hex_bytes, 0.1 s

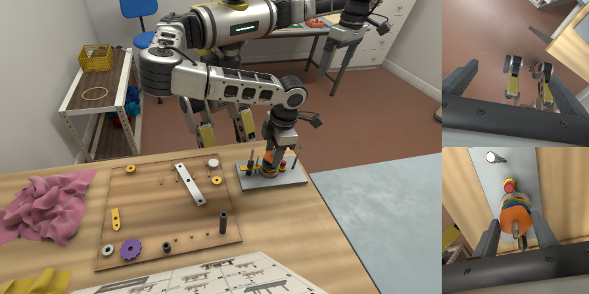R 164 477 449, -1 100 0, 16 0 -99, 48. L 371 316 692, 0 100 0, -84 0 -55, 110. Base. Camera 571, 2 71 71, 100 -2 0

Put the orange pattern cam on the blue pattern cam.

80080180D800800800A79800800800800800800000800800800
